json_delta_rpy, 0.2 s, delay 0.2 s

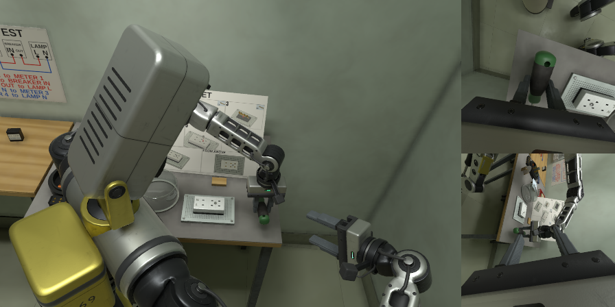R 397 -222 291, -7 92 -37, -3 37 93, 60. L 487 1 63, -2 -4 -100, -81 59 -1, 32. Base. Camera -77 -427 925, 50 53 -68, 77 -63 8

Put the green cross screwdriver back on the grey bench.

{"left": {"position": {"x": 0.9, "y": -0.4, "z": -0.8}, "rotation": {"roll": 0.2, "pitch": -0.2, "yaw": -0.3}, "grip": 0.00}}
